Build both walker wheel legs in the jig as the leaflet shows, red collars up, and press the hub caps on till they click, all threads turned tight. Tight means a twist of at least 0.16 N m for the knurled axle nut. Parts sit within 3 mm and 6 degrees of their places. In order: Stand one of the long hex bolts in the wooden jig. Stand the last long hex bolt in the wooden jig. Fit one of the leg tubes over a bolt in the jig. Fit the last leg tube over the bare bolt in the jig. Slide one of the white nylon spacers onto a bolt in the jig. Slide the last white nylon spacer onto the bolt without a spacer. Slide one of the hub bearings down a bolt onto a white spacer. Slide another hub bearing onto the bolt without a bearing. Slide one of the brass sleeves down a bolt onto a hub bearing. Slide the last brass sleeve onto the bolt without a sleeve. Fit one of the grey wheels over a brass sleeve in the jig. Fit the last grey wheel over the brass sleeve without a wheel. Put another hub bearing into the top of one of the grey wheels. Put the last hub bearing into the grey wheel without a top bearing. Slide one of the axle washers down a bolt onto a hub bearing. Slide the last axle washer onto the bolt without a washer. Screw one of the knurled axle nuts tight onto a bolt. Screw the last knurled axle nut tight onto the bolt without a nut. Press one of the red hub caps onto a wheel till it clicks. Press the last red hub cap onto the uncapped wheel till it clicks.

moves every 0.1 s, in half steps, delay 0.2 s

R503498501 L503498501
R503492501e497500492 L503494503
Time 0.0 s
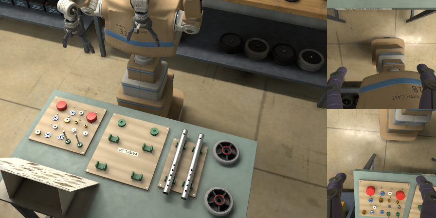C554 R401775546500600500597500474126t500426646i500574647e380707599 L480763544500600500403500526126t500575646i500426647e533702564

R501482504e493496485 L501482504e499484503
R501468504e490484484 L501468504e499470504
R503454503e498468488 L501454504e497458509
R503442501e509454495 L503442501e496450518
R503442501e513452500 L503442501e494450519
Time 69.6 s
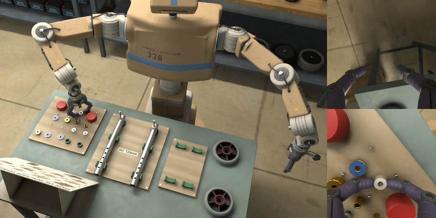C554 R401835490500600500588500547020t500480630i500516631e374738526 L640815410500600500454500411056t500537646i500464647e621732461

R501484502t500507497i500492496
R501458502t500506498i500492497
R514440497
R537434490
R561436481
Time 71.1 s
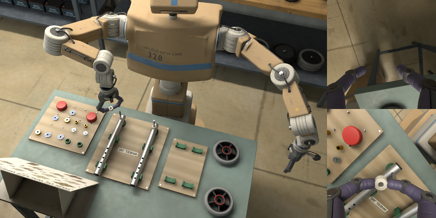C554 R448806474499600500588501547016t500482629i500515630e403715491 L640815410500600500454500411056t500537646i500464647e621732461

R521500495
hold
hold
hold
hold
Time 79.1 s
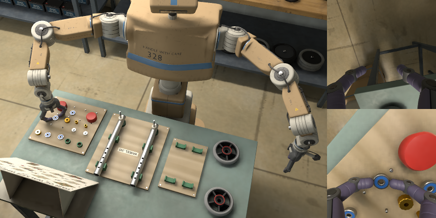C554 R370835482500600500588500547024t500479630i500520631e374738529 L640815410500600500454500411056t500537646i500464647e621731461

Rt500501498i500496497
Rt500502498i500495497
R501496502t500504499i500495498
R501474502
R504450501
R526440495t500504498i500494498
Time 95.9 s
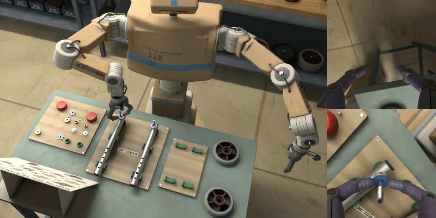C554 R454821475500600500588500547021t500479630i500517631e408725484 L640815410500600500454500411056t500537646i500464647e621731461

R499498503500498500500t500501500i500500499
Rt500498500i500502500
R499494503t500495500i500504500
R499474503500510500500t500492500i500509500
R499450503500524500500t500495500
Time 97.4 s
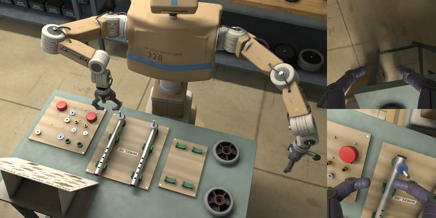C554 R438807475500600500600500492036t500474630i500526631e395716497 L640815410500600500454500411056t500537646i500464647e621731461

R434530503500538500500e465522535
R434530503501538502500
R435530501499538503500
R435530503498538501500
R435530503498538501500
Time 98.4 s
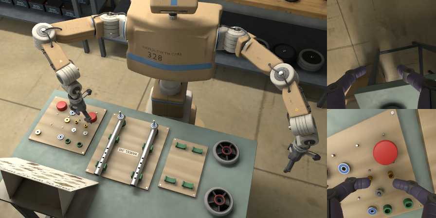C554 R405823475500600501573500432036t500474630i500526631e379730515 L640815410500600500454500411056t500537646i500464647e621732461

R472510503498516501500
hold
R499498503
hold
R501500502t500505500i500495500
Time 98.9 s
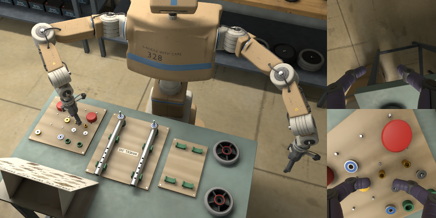C554 R397827476500600500561500421036t500474630i500526631e377733519 L640815410500600500454500411056t500537646i500464647e621732461

R503514501
R503530501i500495500
R503536501t500500499i500499500
R501532502i500496498
R499516503t500501500i500499500
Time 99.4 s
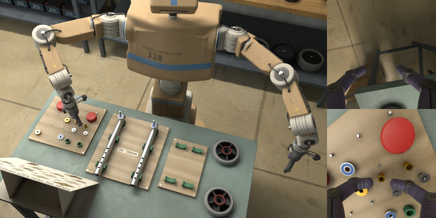C554 R397832476500600500562500421027t500478630i500522631e377734518 L640815410500600500454500411056t500537646i500464647e621732461

Rt500500499i500497499
R501498502t500502501i500500501
Rt500501500i500497499
Rt500504501i500495501
Rt500505500i500495500
Ri500496500
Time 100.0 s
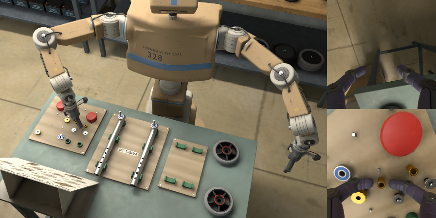C554 R397835475500600500562500421024t500479630i500519630e378737517 L640815410500600500454500411056t500537646i500464647e621732461

Rt500504500i500495500
R501498502500502500500t500503500i500495500
Rt500503500i500495500
Rt500500499i500498499
Rt500502498i500495497
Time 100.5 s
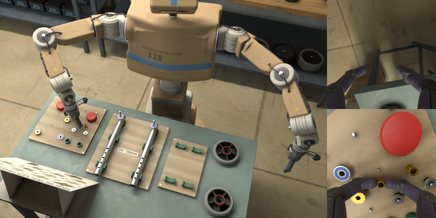C554 R397835475500600500561500421012t500485630i500513631e378737517 L640815410500600500454500411056t500537646i500464647e621732461

Rt500504496i500491494
Rt500505496
R501492502t500507497i500490495
R501470502500496500500t500506498i500491496
R506446500500494500500
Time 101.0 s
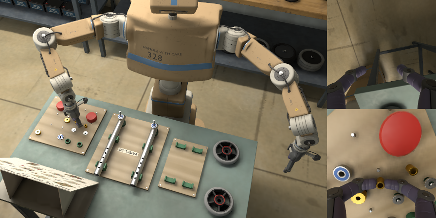C554 R398835475500600500561500421009t500485629i500511630e378737517 L640815410500600500454500411056t500537646i500464647e621732461

R528434497500494500500
R555434494500492500500
R581442490500490500500
R599446486500490500500e543454435
R607448485502490499500
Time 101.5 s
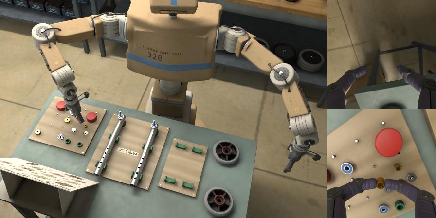C554 R403823474500600499565499424009t500486629i500511630e378732517 L640815410500600500454500411056t500537646i500464647e621732461

R609448484502490499500e560444429
R607452485502488499500e569448430
R609456484500488500500e575450435
R611466484499490498500
R613478485501490497500
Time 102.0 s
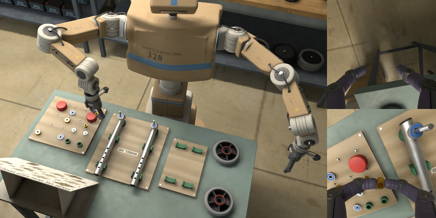C554 R429810470499600500571501430009t500486629i500511630e391719500 L640815410500600500454500411056t500537646i500464647e621731461

R614488483501490497500
R615496484499490498500
R613500485499490498500e600502452
R615500484499490498500e607500460
R614500483499490498500e607504468
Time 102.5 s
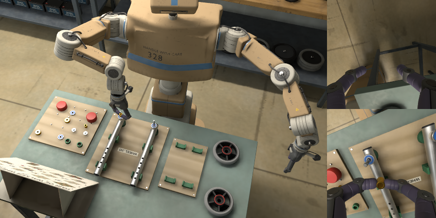C554 R459805465499600500578501437009t500486629i500511630e414714484 L640815410500600500454500411056t500537646i500464647e621731461

R611500484499490498500e606506477
R589498489497490499500
R565498493
R537498496497496499500
hold
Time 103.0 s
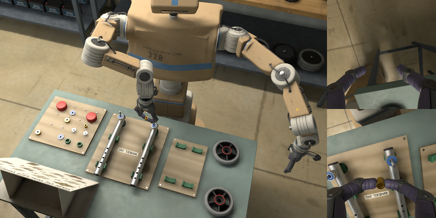C554 R487806461499600501583501444009t500486629i500511630e441714477 L640816410500600500454500411056t500537646i500464647e622731461

hold
hold
hold
hold
R506504511
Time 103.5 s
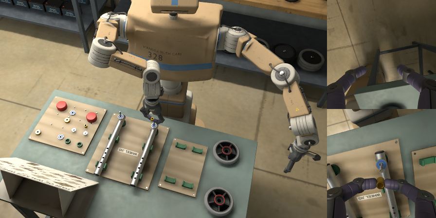C554 R492806460500600500584500445009t500486629i500511630e445715477 L640815410500600500454500411056t500537646i500464647e621731461

R511508520
R510512518
R503512509
R499514504
R499516503
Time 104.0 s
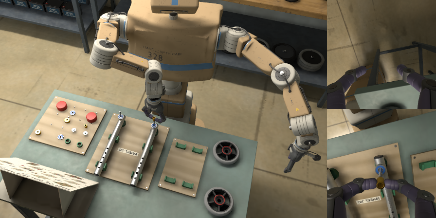C554 R494808462500600500584500445009t500486629i500511630e447716476 L640815410500600500454500411056t500537646i500464647e621731461

R499526503
R497536503
R497540503
R497538503
R499522503
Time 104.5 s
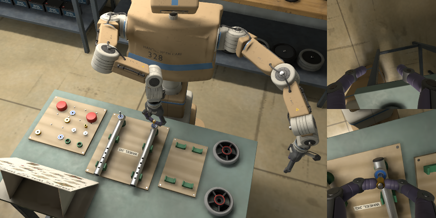C554 R494816462500600500584500445009t500486629i500511630e447721475 L640815410500600500454500411056t500537646i500464647e621731461

hold
hold
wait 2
Rt500504498i500493496
R497498503500498500500t500501500i500497499
Rt500499500i500501500
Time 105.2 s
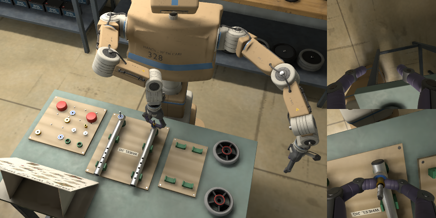C554 R494820462500600500584500445009t500486629i500511630e448725474 L640815410500600500454500411056t500537646i500464647e621731461

R499492503500496500500t500497500i500503500
R499468503500492500500t500495500i500505500
R495440504500486500500t500493500i500509500
R476426504500478500500t500496500i500507500e475446515
R456428506500474500500t500499500e456442519
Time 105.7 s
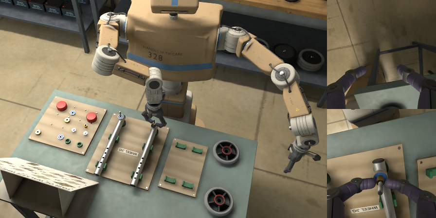C554 R494816462500600500586500449016t500481630i500514630e448723475 L640815410500600500454500411056t500537646i500464647e621731461

R425456508502474499500e434460518
R401484512502474499500
R390500512500474500500
R386502513501474502500
R388502512501476502500
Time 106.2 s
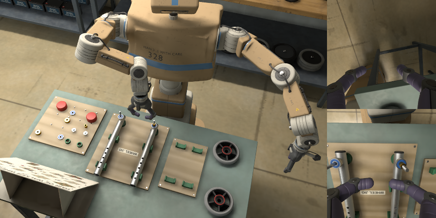C554 R478805464501600500595499470025t500479630i500520631e433712479 L640815410500600500454500411056t500537646i500464647e621731461

R391502514501476502500
R389506514501476502500e416498545
R388512512500474500500
R393522513500474500500
R398534511501476502500
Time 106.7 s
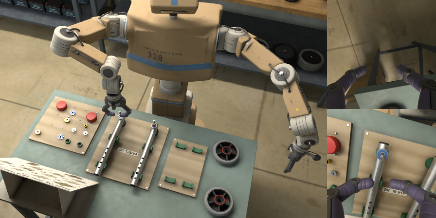C554 R449806466500600499600500492025t500479630i500520630e409712489 L640815410500600500454500411056t500537646i500464647e621731461

R403546512501476502500
R406554510501474502500e444554536
R407558512498474501500
R409558512499476503500e454558539
R423548509499480503500
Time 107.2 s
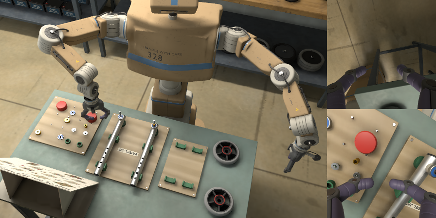C554 R424818469501600501599499514025t500479630i500520631e391720500 L640815410500600500454500411056t500537646i500464647e621731461

R446532508499486503500
R470516506498492501500
R492504503
hold
hold
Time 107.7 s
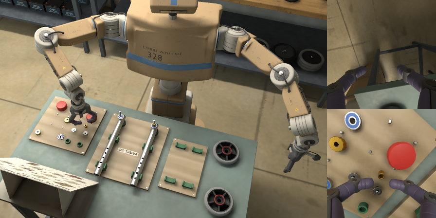C554 R409827470500600500596500527025t500479630i500520631e383729508 L640815410500600500454500411056t500537646i500464647e621731461

hold
hold
hold
R501496502
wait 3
R501516502e502518493
R501532502e503534491
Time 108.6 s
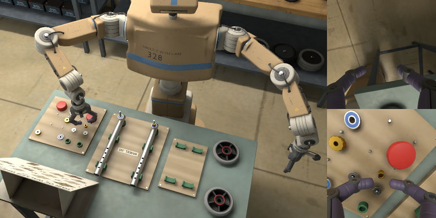C554 R410827470500600500596500527025t500479630i500520631e383729508 L640815410500600500454500411056t500537646i500464647e621731461

R499538503
R499530503500500500500
R499516503
hold
hold
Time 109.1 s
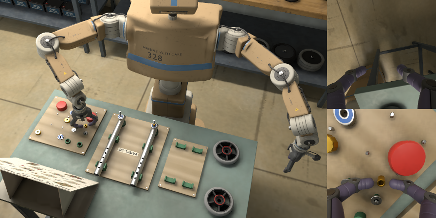C554 R410834470500600500596500527025t500479630i500520631e383735507 L640815410500600500454500411056t500537646i500464647e621732461

R501498502
Rt500506500i500495500
hold
Rt500506500i500495500
Ri500495500
Rt500502500i500495500
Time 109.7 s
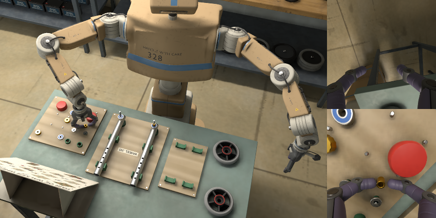C554 R410835470500600500596500527016t500484630i500517631e383736507 L640815410500600500454500411056t500537646i500464647e621732461

Rt500502500i500495500
Rt500499499i500499499
Rt500501498i500495497
Rt500504497i500492495
Rt500505497i500491495
